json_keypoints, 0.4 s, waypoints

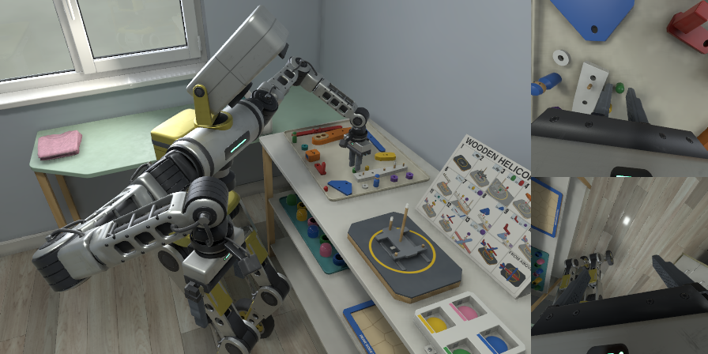R 330 -399 341, 0 0 -100, 0 -100 0, 110. L 266 561 36, 0 0 -100, -84 54 0, 25. Base. Camera 656 -763 917, -43 70 -57, 87 49 -4
{"right": {"points": [330.5, -399.2, 460.5, 330.5, -334.2, 340.5, 330.5, -464.2, 340.5]}, "left": {"points": [266.0, 561.4, 156.5, 246.6, 573.0, 36.5, 284.8, 548.7, 36.5]}, "base": [0.0, 0.0, 0.000]}

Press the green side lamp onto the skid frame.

{"right": {"points": [330.3, -399.4, 460.5, 330.4, -334.4, 340.5, 330.3, -464.4, 340.5]}, "left": {"points": [266.1, 561.4, 137.1, 246.8, 573.1, 17.1, 285.0, 548.8, 17.1]}, "base": [-0.2, 0.0, 0.000]}
